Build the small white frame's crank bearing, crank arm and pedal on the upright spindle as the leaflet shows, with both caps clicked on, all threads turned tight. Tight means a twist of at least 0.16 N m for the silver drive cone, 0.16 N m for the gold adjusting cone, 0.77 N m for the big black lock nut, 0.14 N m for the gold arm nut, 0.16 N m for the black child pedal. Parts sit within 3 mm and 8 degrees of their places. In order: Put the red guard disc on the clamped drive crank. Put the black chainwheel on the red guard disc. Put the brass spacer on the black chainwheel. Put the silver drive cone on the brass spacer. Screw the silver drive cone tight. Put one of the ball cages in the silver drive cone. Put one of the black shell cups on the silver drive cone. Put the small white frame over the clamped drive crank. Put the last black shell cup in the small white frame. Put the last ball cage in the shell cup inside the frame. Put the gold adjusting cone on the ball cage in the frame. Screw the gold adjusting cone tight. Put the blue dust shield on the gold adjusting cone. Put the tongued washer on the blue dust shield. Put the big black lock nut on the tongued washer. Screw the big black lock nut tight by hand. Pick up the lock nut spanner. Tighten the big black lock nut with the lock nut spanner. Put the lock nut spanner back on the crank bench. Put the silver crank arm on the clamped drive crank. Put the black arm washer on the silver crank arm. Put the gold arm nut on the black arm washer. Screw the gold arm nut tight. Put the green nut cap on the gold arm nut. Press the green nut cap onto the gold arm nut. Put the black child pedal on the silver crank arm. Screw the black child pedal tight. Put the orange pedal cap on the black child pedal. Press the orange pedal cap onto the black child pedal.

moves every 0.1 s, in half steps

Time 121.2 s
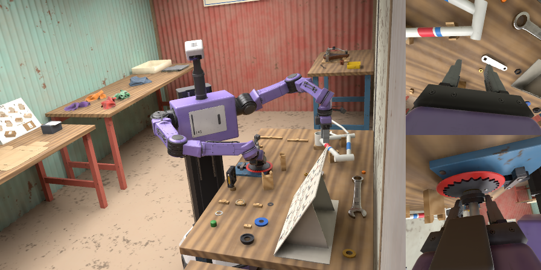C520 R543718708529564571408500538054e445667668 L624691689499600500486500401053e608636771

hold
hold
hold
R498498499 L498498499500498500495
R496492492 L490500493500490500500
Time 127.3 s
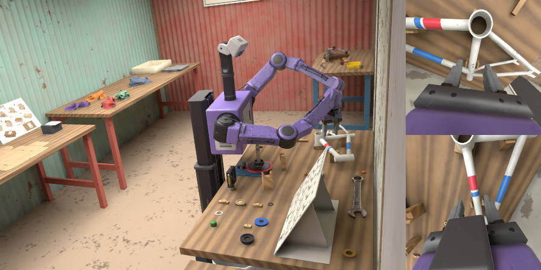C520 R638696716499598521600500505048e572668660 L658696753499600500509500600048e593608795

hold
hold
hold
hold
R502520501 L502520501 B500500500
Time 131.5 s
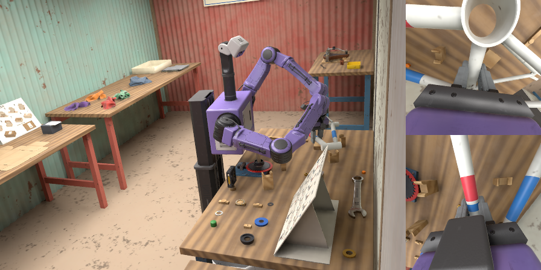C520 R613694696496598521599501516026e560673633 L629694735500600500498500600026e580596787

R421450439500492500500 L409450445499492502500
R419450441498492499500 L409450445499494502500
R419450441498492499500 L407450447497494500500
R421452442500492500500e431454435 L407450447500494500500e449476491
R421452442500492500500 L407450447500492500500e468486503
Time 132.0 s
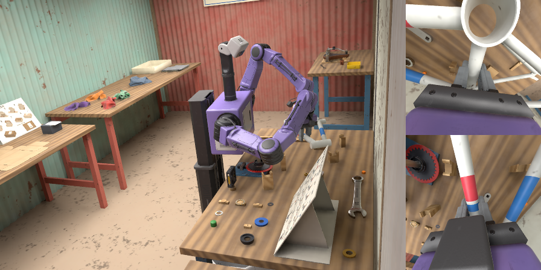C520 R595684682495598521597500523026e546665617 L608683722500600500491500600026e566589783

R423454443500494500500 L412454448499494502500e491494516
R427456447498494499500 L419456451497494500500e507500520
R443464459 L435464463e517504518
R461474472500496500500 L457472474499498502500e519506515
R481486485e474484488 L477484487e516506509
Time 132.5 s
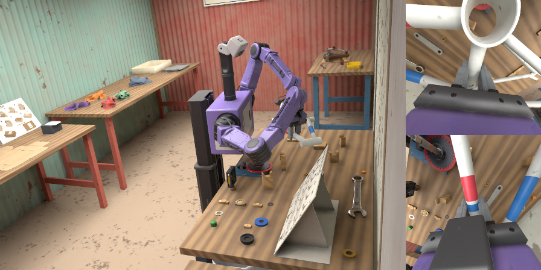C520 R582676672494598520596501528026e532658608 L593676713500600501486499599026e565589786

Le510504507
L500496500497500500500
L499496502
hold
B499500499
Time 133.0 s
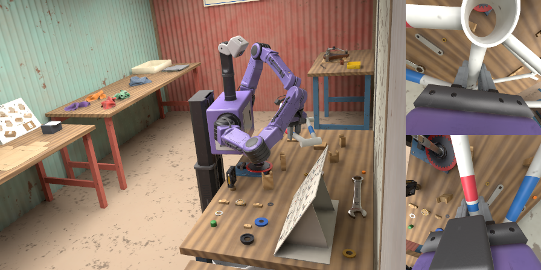C520 R581676672493598520596501528026e531657607 L592676713500600500486500599026e566589786

B492500489
L499494502 B479501472
R493494500500502497500 L493492500 B465501454
B458502447
R484490501 B458502447
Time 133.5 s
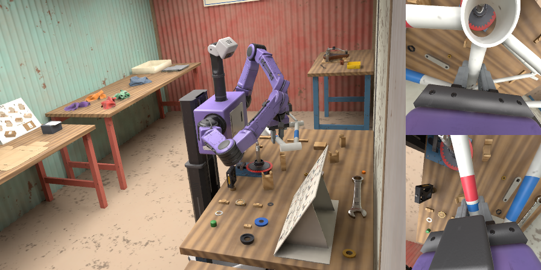C520 R557676667496598521599501514026e503657610 L573676706500600500500500600026e560589783

B466501456
B480500475
R514500501
L512500501
L507498500
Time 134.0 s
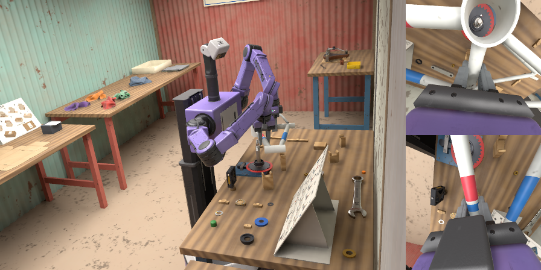C520 R547676666497598521600501508026e483657613 L566676704500600500506500600026e554589781

hold
hold
hold
hold
hold
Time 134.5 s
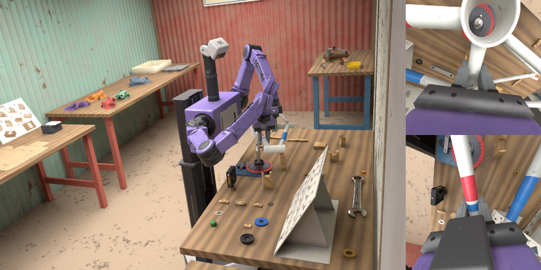C520 R546676666497598521600501507026e483657613 L565676704500600500507500600026e554589781

R499504502500500500500 L500504500500500500500
R494512501 L496512502e517508498
R494528501 L496528502e529512495
R497540500 L499540502e527514488
R500550500 L502550501
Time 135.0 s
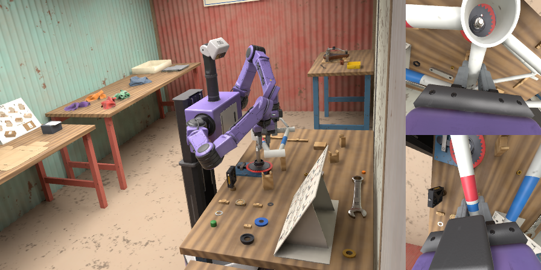C520 R546682666497598521600501507026e482660613 L565682704500600500507500600026e558591780

R499554502 L500554500
R497554500 L499554502
R496554502e486540502 L498554503
R498554503e488538503 L498552503
R499550502 L500550503
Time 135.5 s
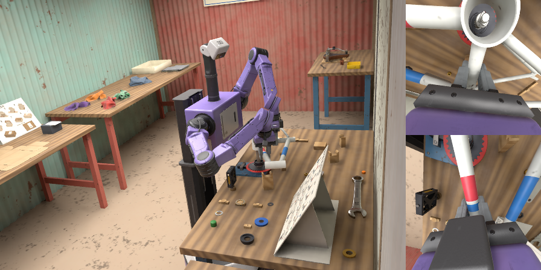C520 R546696666498598521600501507026e479669614 L565696704499600500507500600026e561594774

R499538502 L500536503
R497524500 L499524502
R497510500 L499508502500500497500
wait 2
R499496502
hold
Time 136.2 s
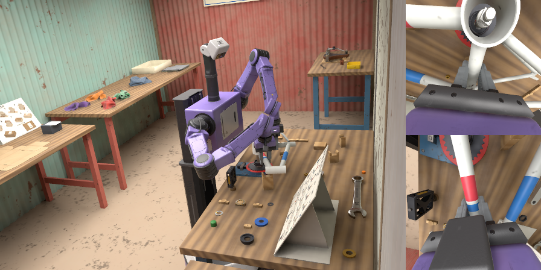C520 R546701666498598522600501507026e477672614 L565701704499600500507500600026e562595771

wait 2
L500496503500500497500
R498496503
hold
R496496502499500502500 L499494502
L499494502
R497496500
hold
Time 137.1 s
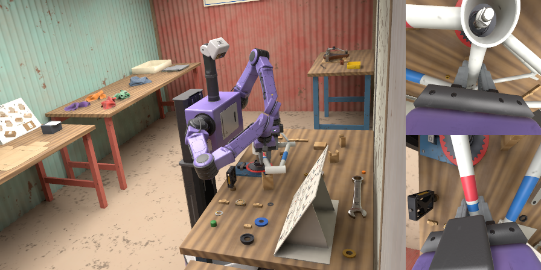C520 R545701667498598521600501507026e477672614 L565701704500600500507500600026e562595771

R498500499 L500500500
R498508499497498500500 L500508500498498496500
R497516498 L498516499e503506490
R497520498497498500500 L498520499498498496500e504508488
R497520498497498500500 L498522499e504508485
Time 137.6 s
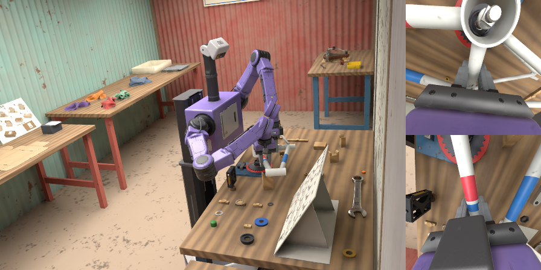C520 R545705666498598520600500507026e476673614 L564705704500600499507501600026e563596769

R498522499 L500522500e498506483
R497524500 L499522502e496506482
R497524500 L499522502e496506482
R497522500 L499520502e498506483
R497518500 L499518502e497506485
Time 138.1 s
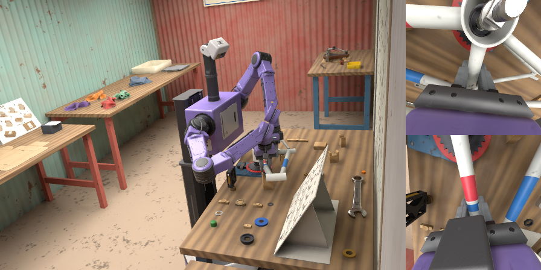C520 R545711666498598520600500508026e475676615 L564711703500600499507501600026e563598765

R497514500 L500514503e497504488
R499510502 L500510503e496504489
R499508502 L502508501e494502491
R497508500 L502508501e494502491
R497506500 L499506502e494502491
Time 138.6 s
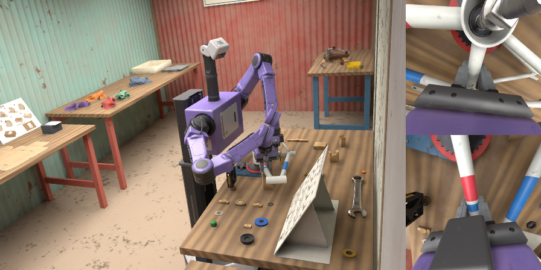C520 R545714666499598520600500507026e474678615 L564714703501600499507501600026e564600763

Le496500495
L499500502
hold
hold
R499502502499500502520 L502504501499500502520
hold
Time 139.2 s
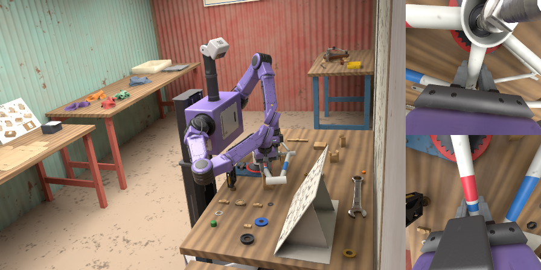C520 R545715666499598520600500507037e474678615 L564715704501600499507500600043e564600763

hold
L500500500
R500492500 L497492500
R500480500 L497480500
R498458499e508484496 L500458500
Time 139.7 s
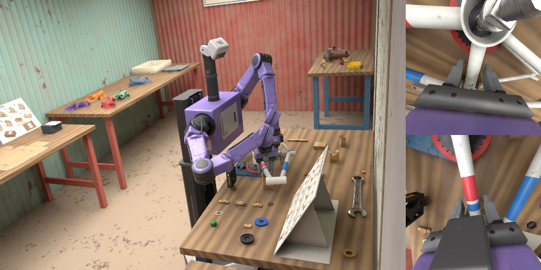C520 R545713666498598520600500508046e474677615 L564714704501600499507501600046e564599763

R498432499e515468494 L502432501
R495424486497510500527e503460490 L513418513500508500500
R490434464494526501500 L530422530500524500500
R480462434492546501500 L556440555502544501500
R471492403490566503500 L580458576502564501500
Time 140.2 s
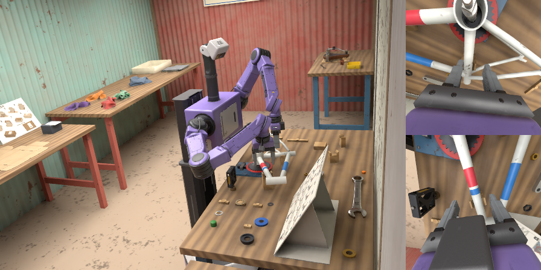C520 R543700660501599517600500493073e471669613 L569698708501600498520501598046e566595778

R464514379488582503500 L598472593502578501500
R458522370488588506500 L606480601502584501500
R456524370487590507500 L608484603503586500500e556558628
R454524369487590510500 L608486603503586500500e546568621
R454524369489590511500 L607490600502584497500e533572611
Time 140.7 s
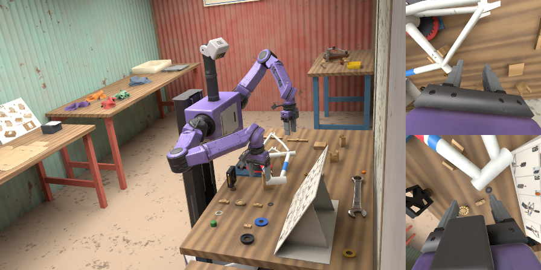C520 R534704631504600506572501431073e450661615 L593692731499600499576502565046e579606808

R454524369490590513500 L606494599501582498500e522572600
R453524371492590514500 L604496597502580497500e514572587
R452524372493590515500 L602500598504580498500e509572574
R452524372496590515500 L601500595504578498500e505568562
R453524374498590516500 L598502593503576500500
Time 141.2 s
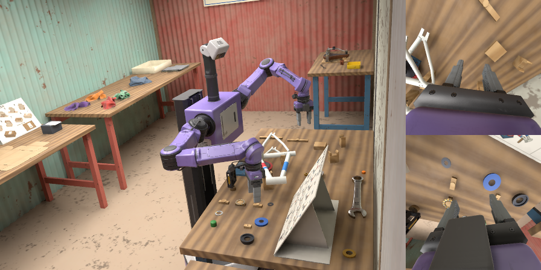C520 R523709601494600501507501400073e444659616 L616691753500600499600500506046e582623829

R455524375501590516500 L583500579501564498500
R455524378503590515500 L562502557501548498500
R455524380505588514500 L539502535501530498500
R459524383506586512500
R465520400506574509500 L506500505
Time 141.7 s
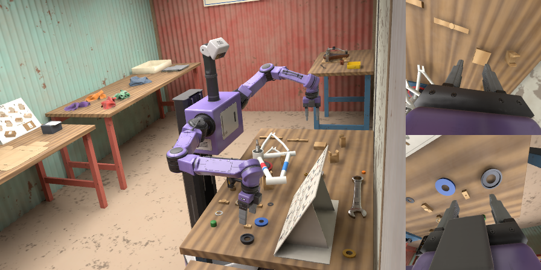C520 R512715572486598512439501421073e451661614 L629691765500600500596500471046e582631834

R476516429504554508500
R487508457502532504500
hold
hold
hold
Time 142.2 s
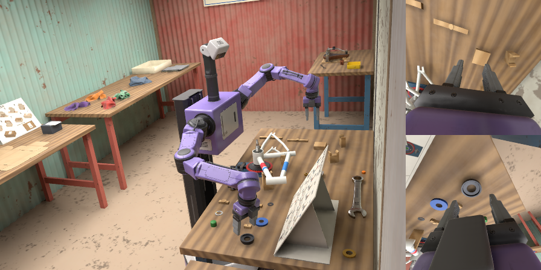C520 R508717562487598518420500440073e458663613 L630691765500600500596500471046e582630834

hold
hold
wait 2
R503500500 L500500500
R504500498
hold
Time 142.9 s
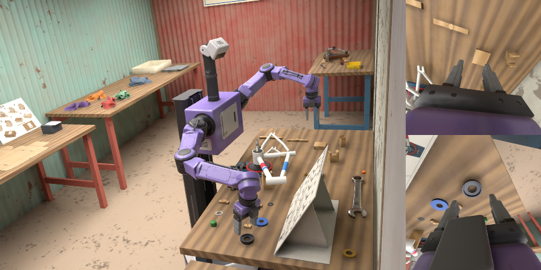C520 R509717561487598518420500440073e458663613 L630691765500600500596500471046e582630834

hold
L500500500
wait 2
R499504502
R499512502
R498524503e496510502
R498534503498500499500e493514502
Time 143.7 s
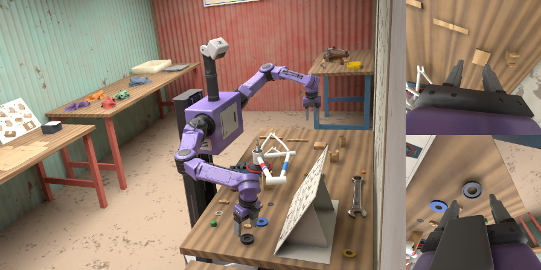C520 R509720562487598517420500440073e458663613 L630691765500600500596500471046e582630834

R496542505
R496542505
R498532506
R498522503
hold
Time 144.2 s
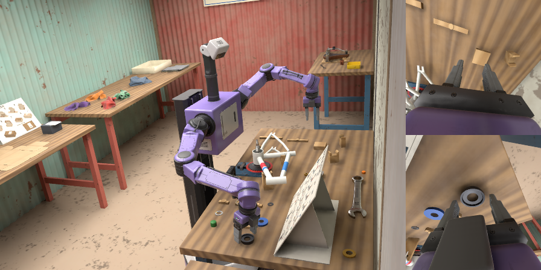C520 R508727563487598517420500440073e457666613 L630691765500600500596500471046e582630834

R500504500
hold
R502500501499500502460
R500500500499500502460
R500500500500500500460
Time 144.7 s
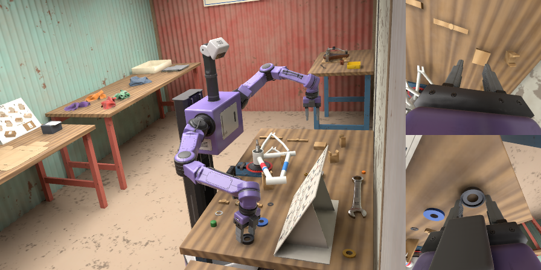C520 R508728563487598516420499440054e457666613 L630691765500600500596500471046e582630834

R500500500500500500490
R500500500500500500490
R500500500500500500490
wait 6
R499500502
hold
hold
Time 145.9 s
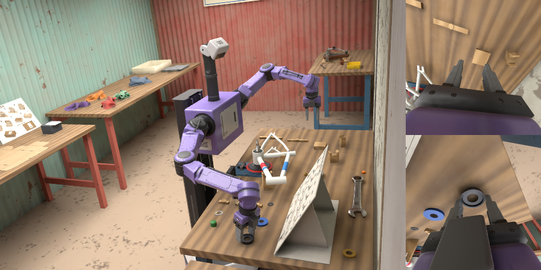C520 R508728563487598516420500440054e457666613 L630691765500600500596500471046e582630834

hold
R500488500
R500474503
R506458522498498499500
R512450550500494500500
R524450584500490500500
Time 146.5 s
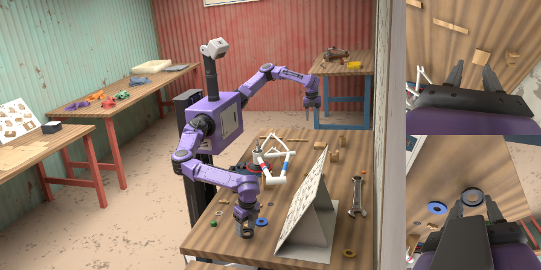C520 R509722566487598516421499438054e454663614 L630691765500600500596500471046e582630834

R532452610500488500500
R537458626502488501500
R536460631503486500500
R536460631503486500500
R536460631503486500500
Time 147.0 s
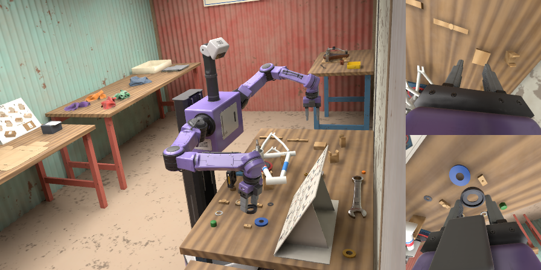C520 R517712594486598514428499431054e446659616 L630691765500600500596500471046e582630834

R537458629502486501500e511502499
R539458630502486501500e524508495
R539460630502486501500
R538460632503486500500
R538460632503486500500
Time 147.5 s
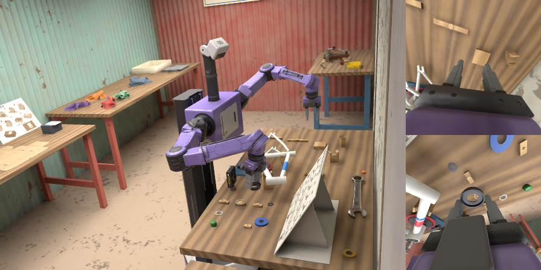C520 R525704621484598513435499424054e451659614 L630691765500600500596500471046e582630834

R538460632503486500500
R539460630500486500500e580500488
R539458630500486500500e594498492
R539458630500486500500e605492497
R536458631503486500500e610482504
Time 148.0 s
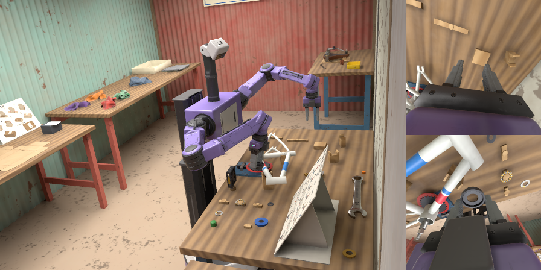C520 R534693653482598510445499416054e470659612 L630691765500600500596500471046e582631834

R536460631503486500500e615478515
R536460631503486500500e622476525
R539458630501488498500e625468538 Le501500498
R539458630501488498500e624466549
R536462628501486498500e615464557
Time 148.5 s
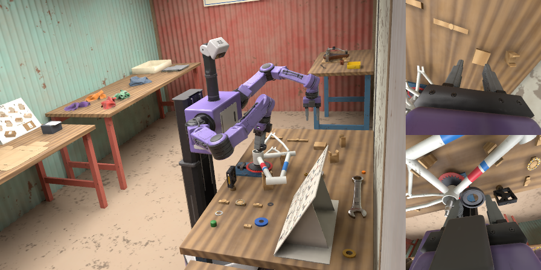C520 R542684683482598508454499411054e498652618 L630691765500600500596500471046e582630834

R533462621503488500500e606466566
R526472595503490500500e579476555
R519480565e553482543
R510488533501496498500e526490522
hold
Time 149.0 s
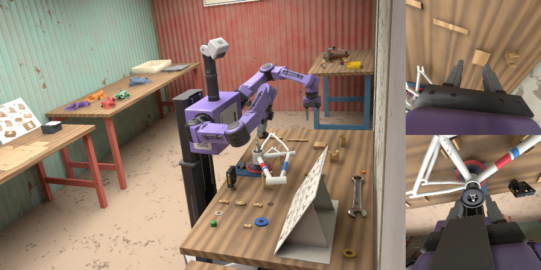C520 R548678703481598508461500408054e515646630 L630691765500600500596500471046e582630834

hold
R500500500
hold
R498502503
R482508507
R466514514
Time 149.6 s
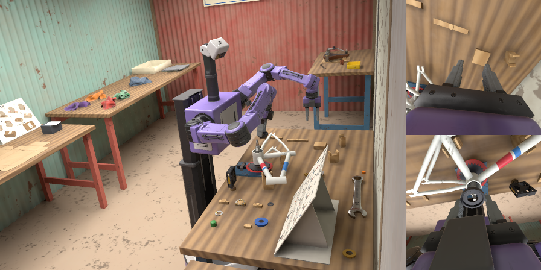C520 R547678703481598508461500408054e515646630 L630691765500600500596500471046e582630834

R459518517500500503500e496512495
R462522516e501520498
R477528510e501522498
R488534506e500522497
R496536502e500524497
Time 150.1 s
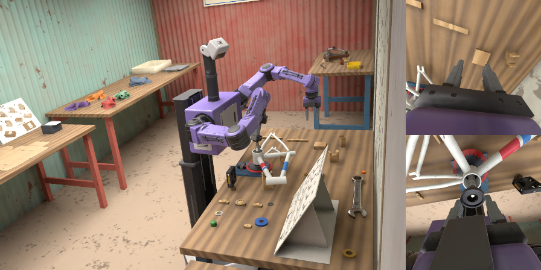C520 R540684706480598508461500408054e514650629 L630691765500600500596500471046e582631834

R497536500e500530497
R500532500e500528497
R500532500e500530497
R500532500
R500538500
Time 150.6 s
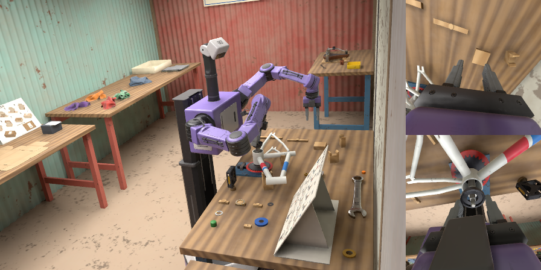C520 R540692706480598508461500408054e514657628 L630691765500600500596500471046e582630834

R500540500
R500540500
R498532499
R498524499e497522500
R500514500e499520502 L500500500
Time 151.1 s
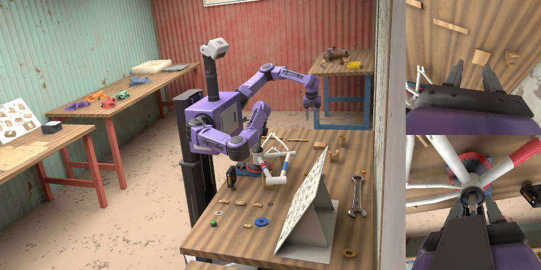C520 R540701706480598508461500408054e514663628 L630691765500600500596500471046e582630834

Re502510504
hold
hold
R500502500500500500514
hold
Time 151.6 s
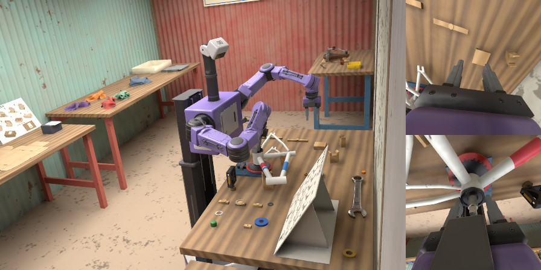C520 R540701706480598508461499408067e514664628 L630691765500600500596500471046e582630834

hold
hold
R499498502
R500486500
R500470500
R500444500e506454502
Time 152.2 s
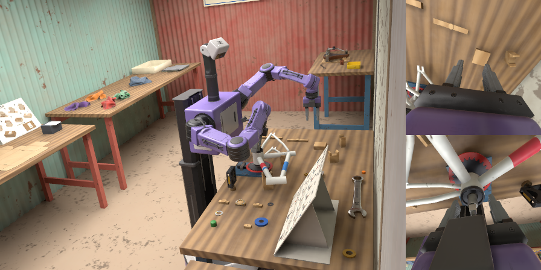C520 R540699706480598508462500408068e514662628 L630691765500600500596500471046e582630834

R500422500500500500493e503444500
R501414488500502497500e494436498
R501424473500504497500e477444485
R500458434498508496500e447470464
R499490399498510493500e417502447
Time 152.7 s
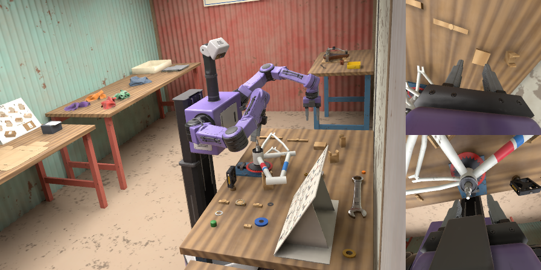C520 R540684703482598508460500408061e510650625 L630691765500600500596500471046e582630834

R499516373494512491500e398520442
R496524366493514490500e389530445
R498526365493516490500e387530457 Le501498498
R499528366492516491500e388528465
R499530363492516491500e394528477 Le499506502
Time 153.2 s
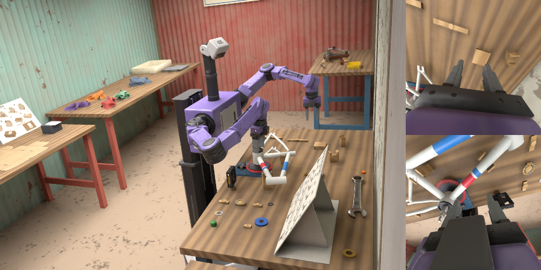C520 R540687674490599506450501413061e485656614 L630691765500600500596500471046e582630834

R499526363492514491500e400526486
R498526365492514491500
R498524375492514491500
R500520402492510494500
R499514432494508495500
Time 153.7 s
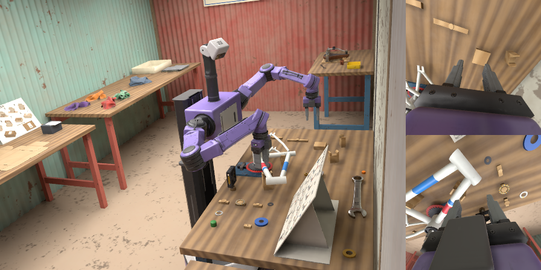C520 R539693642498600501440500420061e465660612 L630691765500600500596500471046e582631834

R501508466
hold
hold
hold
B500500496
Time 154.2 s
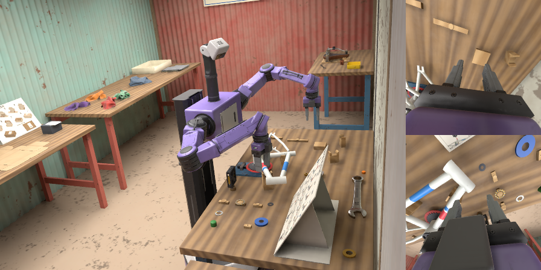C520 R539694638500600500438500421061e462660612 L630691765500600500596500471046e582631834

R500500500 B500500482
R498500499 B500500464
L498500496 B500500447
L499498494 B500500439
R497500498 B500500439
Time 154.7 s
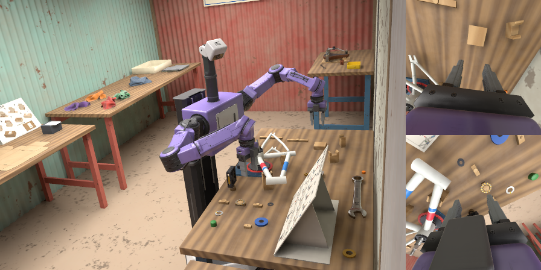C520 R521694630500600500426500432061e444660617 L631691740500600500590500456046e594631819

B500500446
B499500459
L500502503 B499500477
R503500502
L502502504
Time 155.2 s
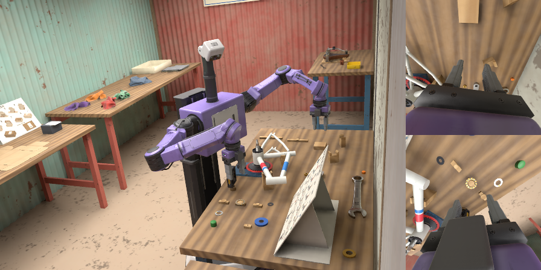C520 R508694627500600500420500440061e427660623 L629691725500600500585500447046e602631804

L502500504500500500500
hold
hold
hold
hold
hold
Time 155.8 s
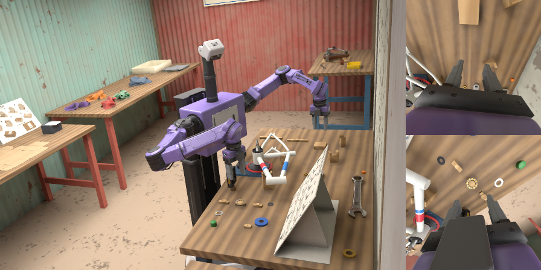C520 R509694627500600500420500440061e428660623 L629691726500600500585500447046e602631805

R500512500
R500526500
R502552501
R503570500
R502584501500498500500
